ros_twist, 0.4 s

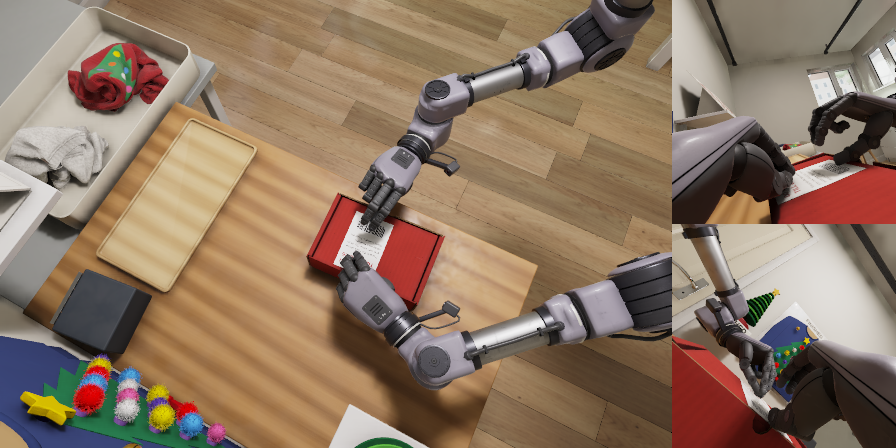R 514 -89 97, 73 43 -53, 38 39 84, 27, tips 16 27 124, 22 69 125, 5 70 125, -11 40 66, -27 38 59. L 567 -30 84, 4 -77 -63, -49 54 -69, 0, tips 14 -45 123, 21 -51 126, 5 -51 126, -11 -40 62, -27 -38 57. Base. Camera 652 173 890, -8 -33 -94, -94 34 -3

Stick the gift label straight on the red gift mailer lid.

right_twist: {linear: {x: 0.002, y: 0.003, z: 0.015}, angular: {x: 0.00, y: 0.00, z: 0.00}}
right_gripper: {position: 0.058}
right_thumb: {thumb_x: -0.002, thumb_y: -0.033, thumb_z: -0.003}
right_index: {index_x: 0.003, index_y: 0.020, index_z: 0.000}
right_middle: {middle_x: 0.000, middle_y: 0.020, middle_z: 0.000}
right_ring: {ring_x: 0.000, ring_y: 0.000, ring_z: 0.000}
right_little: {little_x: 0.000, little_y: 0.000, little_z: 0.000}
left_twist: {linear: {x: 0.006, y: 0.003, z: 0.025}, angular: {x: 0.00, y: 0.00, z: 0.00}}
left_gripper: {position: 0.013}
left_thumb: {thumb_x: -0.002, thumb_y: 0.055, thumb_z: 0.009}
left_index: {index_x: 0.005, index_y: -0.054, index_z: 0.010}
left_middle: {middle_x: 0.000, middle_y: -0.053, middle_z: 0.008}
left_ring: {ring_x: 0.000, ring_y: 0.000, ring_z: 0.007}
left_little: {little_x: 0.000, little_y: 0.002, little_z: 0.005}
cmd_vel: {linear: {x: 0.000, y: 0.000}, angular: {z: 0.000}}
